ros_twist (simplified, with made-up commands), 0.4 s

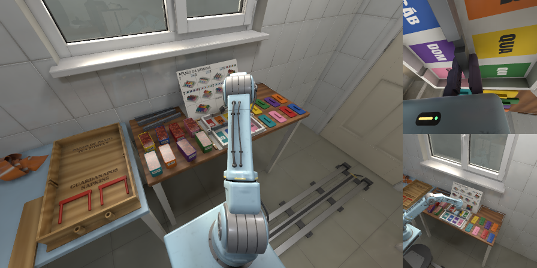R 557 -374 40, -12 0 -99, 99 -1 -12, 13. Base. Camera 11 147 659, 62 -32 -72, -46 -89 0

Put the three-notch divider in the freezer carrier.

twist: {linear: {x: -0.006, y: 0.002, z: -0.035}, angular: {x: -0.01, y: -0.25, z: -0.01}}
gripper: {position: 0.000}
cmd_vel: {linear: {x: 0.000, y: 0.000}, angular: {z: 0.000}}
